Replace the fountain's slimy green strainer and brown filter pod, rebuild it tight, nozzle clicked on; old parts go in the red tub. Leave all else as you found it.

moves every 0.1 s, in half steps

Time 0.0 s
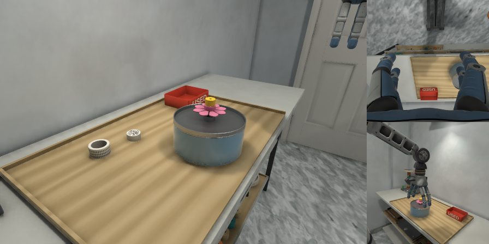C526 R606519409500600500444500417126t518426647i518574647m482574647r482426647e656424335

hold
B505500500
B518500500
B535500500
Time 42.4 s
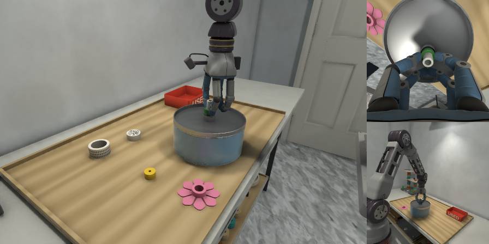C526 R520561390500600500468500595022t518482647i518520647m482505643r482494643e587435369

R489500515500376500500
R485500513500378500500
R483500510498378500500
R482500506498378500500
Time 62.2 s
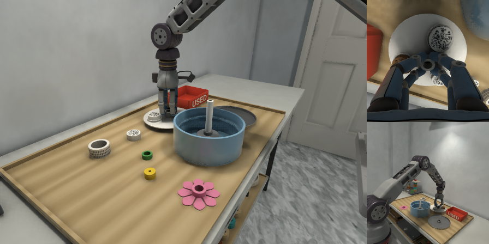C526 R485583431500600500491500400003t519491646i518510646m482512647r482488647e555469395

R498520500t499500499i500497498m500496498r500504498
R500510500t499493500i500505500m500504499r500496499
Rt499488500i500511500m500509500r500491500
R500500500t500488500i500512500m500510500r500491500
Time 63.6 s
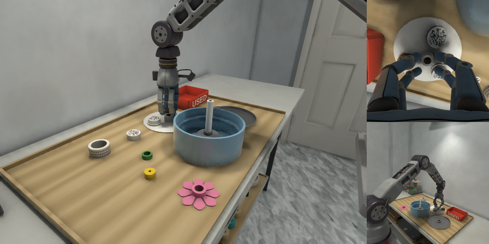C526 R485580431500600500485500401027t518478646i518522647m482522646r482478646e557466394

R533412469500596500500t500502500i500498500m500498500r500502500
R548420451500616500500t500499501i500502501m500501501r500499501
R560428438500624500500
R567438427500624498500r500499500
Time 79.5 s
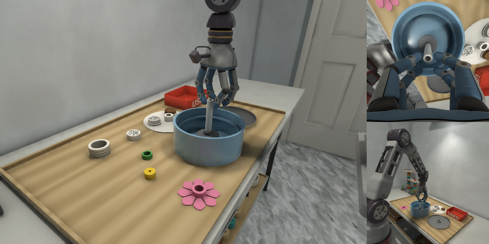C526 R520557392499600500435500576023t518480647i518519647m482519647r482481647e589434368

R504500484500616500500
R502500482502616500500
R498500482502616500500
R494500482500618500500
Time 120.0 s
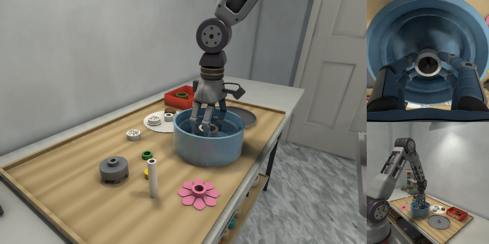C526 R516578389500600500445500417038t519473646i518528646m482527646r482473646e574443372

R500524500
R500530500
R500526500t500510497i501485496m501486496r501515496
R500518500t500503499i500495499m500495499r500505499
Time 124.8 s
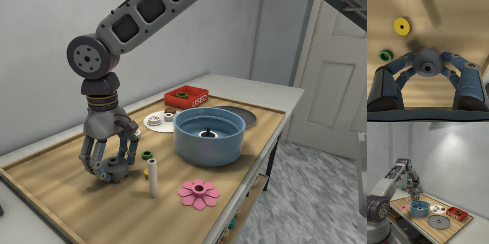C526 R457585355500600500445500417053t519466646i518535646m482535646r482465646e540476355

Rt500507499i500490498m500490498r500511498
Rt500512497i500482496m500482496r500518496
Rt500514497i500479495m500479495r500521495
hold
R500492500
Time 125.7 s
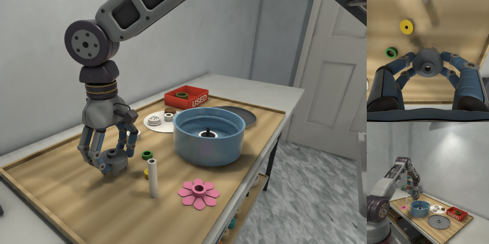C526 R458579355500600500445500417050t519467646i518533646m482533646r482467646e542472355

R540422522
R564434536
R583448546
R593460553
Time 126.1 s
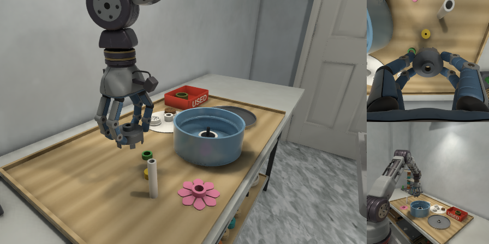C526 R469563362500600500445500417050t519467646i518533646m482533646r482467646e553458358

R600466555
R600468555
R600470555
R598470555
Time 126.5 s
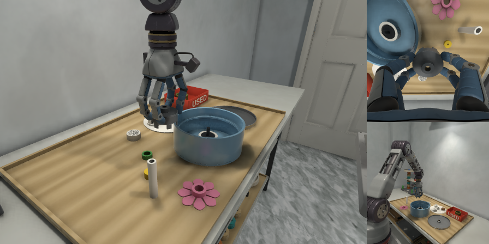C526 R489557374499600500445500417050t519467646i518533646m482533646r482467646e569444363

R600470555
R595476553
R591488552
R574510543
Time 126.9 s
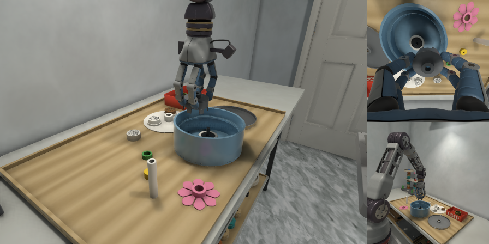C526 R508552385499600500445500417050t519467646i518533646m482533646r482467646e584436366

R553532531
R532544517
R515542507
R504530502
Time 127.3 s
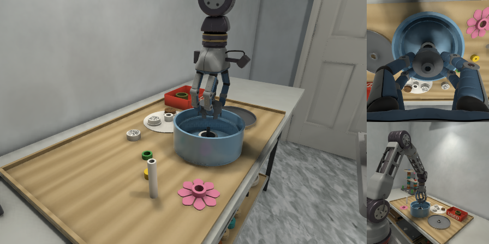C526 R516559389500600500445500417050t519467646i518533646m482533646r482467646e585436368

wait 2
R500500500
hold
R500502500
R500510500
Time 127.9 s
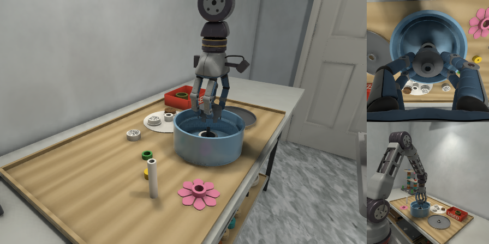C526 R516561389500600501445500417050t519467646i518533646m482533646r482467646e584436368

R500524500
R500544500
R500556500
R500550500
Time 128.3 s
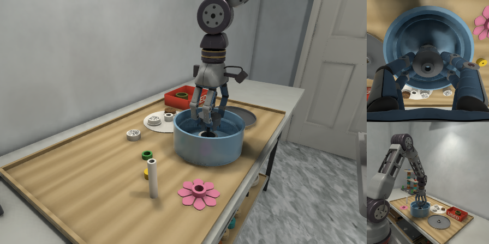C526 R516569389500600501445501417050t519467646i518533646m482533646r482467646e579439370

R500536500
R500526500
R500524500
hold
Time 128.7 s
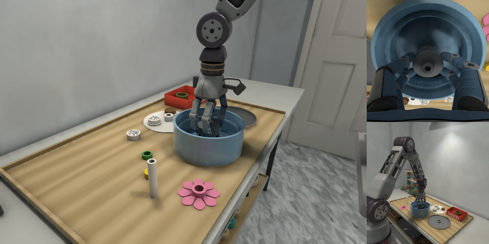C526 R516576389500600501445501417050t519467646i518533646m482533646r482467646e575441371

R500506500
hold
hold
R500512500
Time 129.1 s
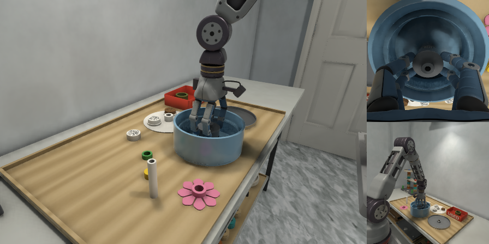C526 R516576389500600501445501417050t519467646i518533646m482533646r482467646e575442371

R500524500498502500500
R500530500
R500526500500500500500t499510498i501485497m501485497r501515497
R500520500t500503499i500495499m500495499r500505499
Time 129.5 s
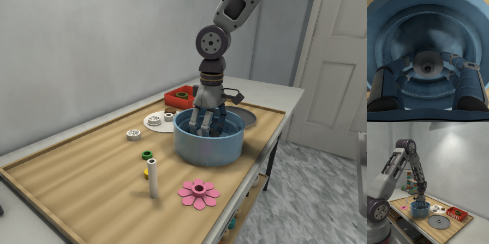C526 R516581389500600500444500417050t519467646i518533646m482533646r482467646e571444372

R500510500t500499500i500501500m500501500r500499500
R500502500
Rt500499500r500499500
Rt500499500i500501500m500501500
R500500500t500497500i500503500m500503500r500497500
Rt500493500i500507500m500507500r500493500
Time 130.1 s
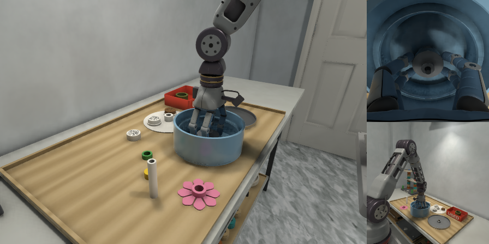C526 R516583389500600500444500417057t519464646i518537646m482536646r482464646e571445373

Ri500507500r500493500
Ri500504500
R500496500r500498500
R500484500
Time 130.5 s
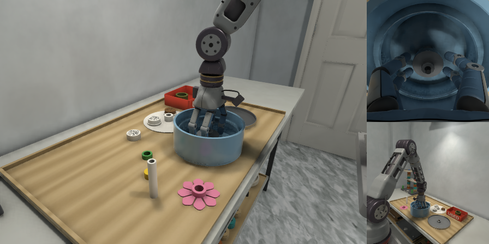C526 R516582389500600500444500417067t519458646i518542646m482541646r482458646e571445372

R500466500
R500436500
R498414498t499502500i500498500m500498500r500502500
R493406493t499506500i500494500m500494500r500506500
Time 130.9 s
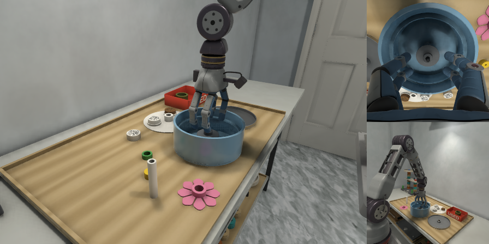C526 R516568389500600500444500417066t519459646i518541646m482541646r482459646e578440370

R486418483t500509500i500491500m500491500r500509500
R473436464t500511500i500489500m500489500r500511500
R455454446t500511500i500488500m500488500r500512500
R439476425t500511500i500489500m500489500r500512500
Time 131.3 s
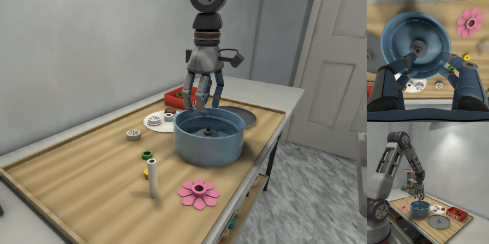C526 R511557382500600500444500417044t518470646i518530646m482530646r482469646e583436365

R430490414t500504500i500496500m500496500r500504500
R427500408t500504499i500494499m500494499r500506499
R427502408t500501500i500500501m500500501r500501500
R427504408t500504501i500496501m500496501r500504501
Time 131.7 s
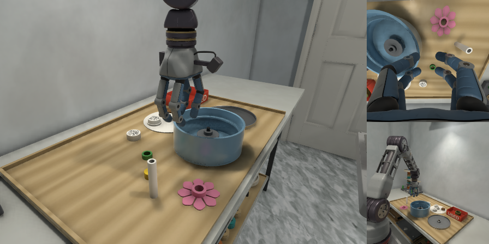C526 R497556364500600500444501417030t518477646i518523646m482523646r482477646e575440358

R427504410t500500501i500499500m500499500r500501500
R430502414t500506498i500489497m500489497r500510497
R436504422t500501500i500498500m500498500r500502500
R452512440t500504499i500495499m500495499r500505499
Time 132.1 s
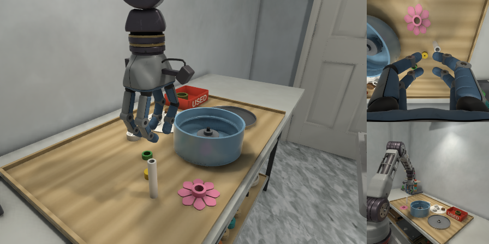C526 R482557345500600500444501417021t518481646i518518646m482518646r482482645e565447351

R470522463t500508498i500491497m500491497r500509497
R486526483t500499501i500502501m500502501r500498501
R495526494
R500518500
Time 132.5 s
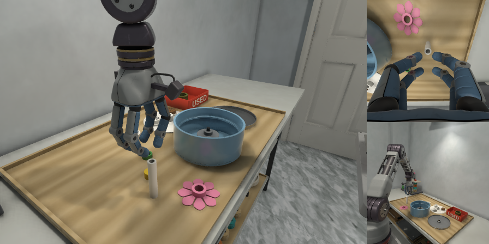C526 R479562341500600500444500417021t518481647i518518646m482518646r482482646e560451348

hold
R500504502t500499500
hold
R500502500
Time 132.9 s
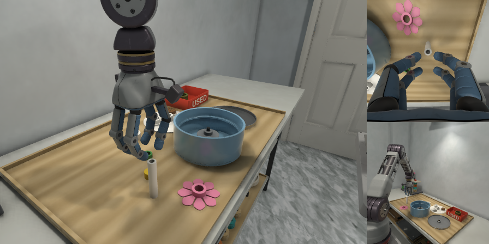C526 R479562342500600500444500417024t518479647i518520647m482520647r482480647e560452348

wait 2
R500502500
R500516500
R500532500t500502500i500498500m500498500r500502500
R500542500t500505500i500495500m500495500r500505500
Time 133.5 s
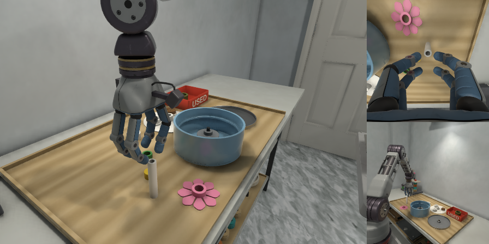C526 R479566341500600500444500417024t518480647i518520647m482520647r482480647e559453348

R502538500t500505500i500495500m500495500
R500526500t500505500i500495500m500495500r500505500
R500510500t500505500i500495500m500495500r500505500
Rt500501500i500499500m500495500r500505500
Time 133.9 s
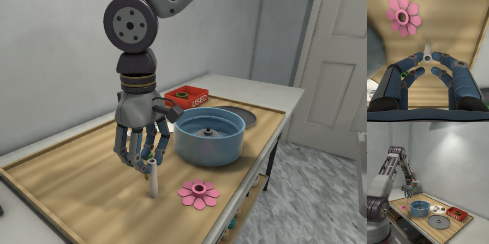C526 R479571341500600500444500417014t518485647i518515647m482514647r482486647e556455348

Rt500502499i500497499m500498499r500501499
Rt500506497i500490496m500493497r500507497
Rt500512495i500484493m500487494r500512494
Rt500514494i500480491m500485493r500515493
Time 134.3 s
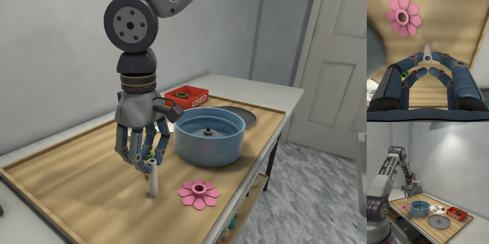C526 R479571341500600500444500417013t518486647i518514647m482509645r482491645e557455348

Ri500481492
hold
R500492500i500481492
R500480500
R500458500
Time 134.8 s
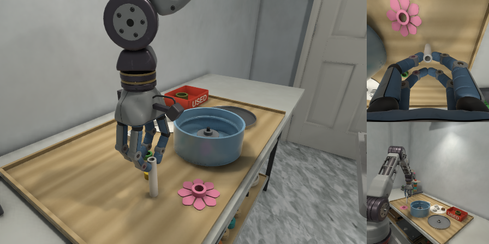C526 R479570341500600500444500417011t518487646i518514646m482505644r482494643e557454348

R502436504
R512422517
R525422536
R540434557
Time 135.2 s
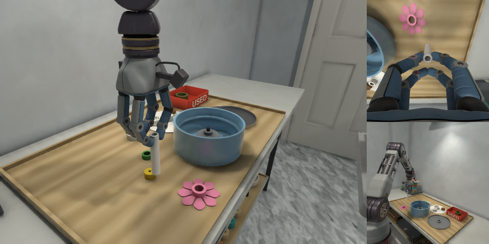C526 R481557344500600500444500417011t518487646i518514646m482505644r482494643e564448350

R551448573
R558460585
R561466591
R563470590
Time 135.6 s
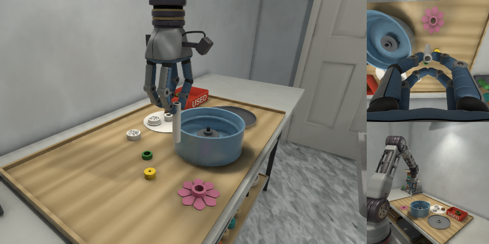C526 R491547359500600500444500417011t518487646i518514646m482505644r482494643e576439357

R563470590
R563472590
R563474590
R556488583
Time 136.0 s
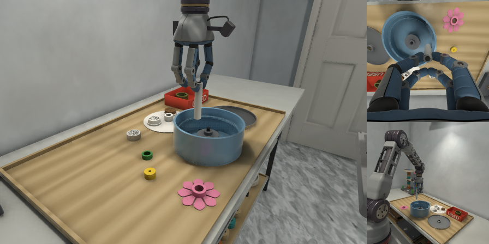C526 R505540380500600500444500417011t518487646i518514646m482505644r482494643e587434363

R547506570
R535532549
R521550530
R509556513
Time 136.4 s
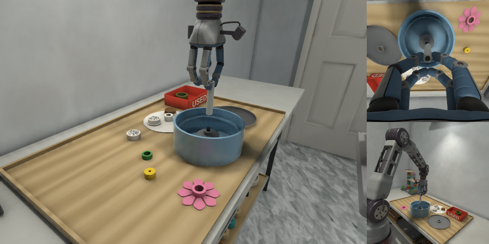C526 R512544390500600500444500417011t518487646i518514646m482505644r482494643e589433367

R505546506
R500528500
R500516500
hold
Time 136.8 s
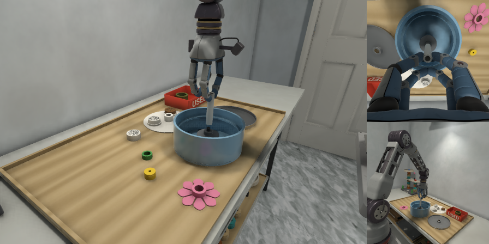C526 R513552392500600500444500417011t518487646i518514646m482505644r482494643e586435368

hold
hold
R498506498
R496512498
R498518498
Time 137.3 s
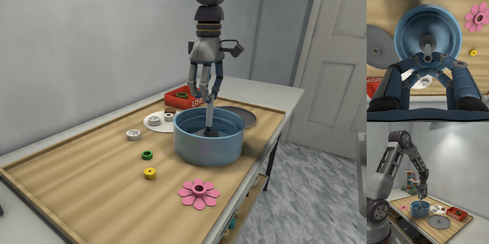C526 R512553391500600500444500417011t518487646i518514646m482505644r482494643e585435369

R500518500
hold
hold
R500500500
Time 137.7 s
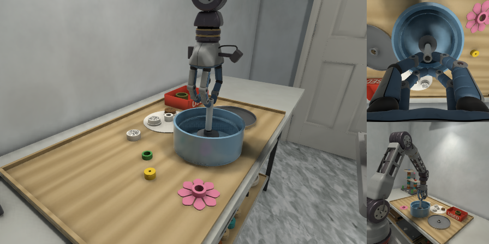C526 R512556391500600500444500417011t518486646i518514646m482505644r482494643e584436369

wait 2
R500502500
R500506500500506500500
R502506504500530500500
R507504507500560500500
R511504509500592500500
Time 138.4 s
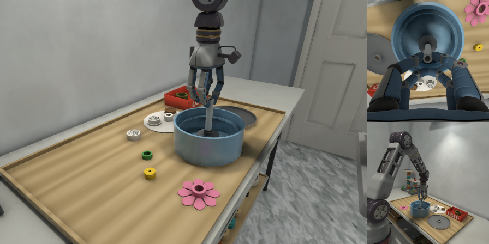C526 R513556392500600500429500429011t518487646i518514646m482505644r482494643e584436369

R515504507500612500500
R518504504500624500500
R520504500502628500500
R520504496502628500500
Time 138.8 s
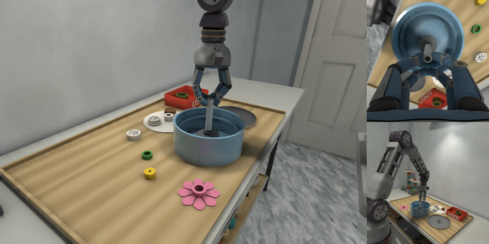C526 R516557393500600500400500503011t518487646i518514646m482505644r482494643e586435370

R519504492502628500500
R517504490500628500500
R515504485500628500500
R510504483500628500500
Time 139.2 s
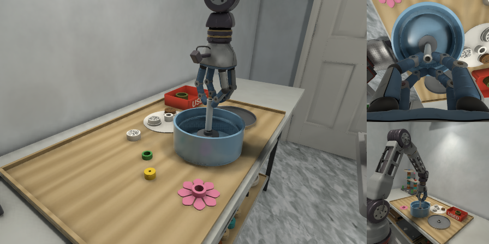C526 R520557392500600500438500579011t518487646i518514646m482505644r482494643e589434368

R506504481500628500500
R502504480500628498500
R498502480500626498500
R494504480502626498500
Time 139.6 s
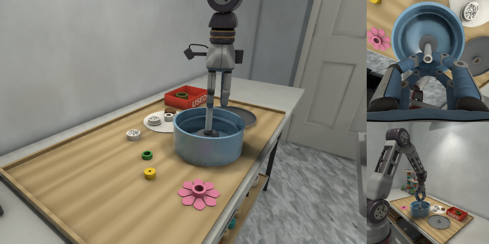C526 R520557388500600500511500599011t518487646i518514646m482505644r482494643e590433367

R490504481502628500500
R487504485500628500500
R485504487500624500500
R485504491500608500500
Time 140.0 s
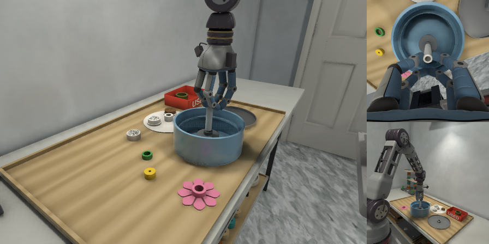C526 R518557385500600500589500547011t518487646i518514646m482505644r482494643e588434366

R485502495500588500500t500509496i500485494m500492496r500508496
R490502499500556500500t500503499i500495498m500497499r500503499
R496504498500526500500t500499500i500500501m500501500r500499500
R500504498500508500500i500500499
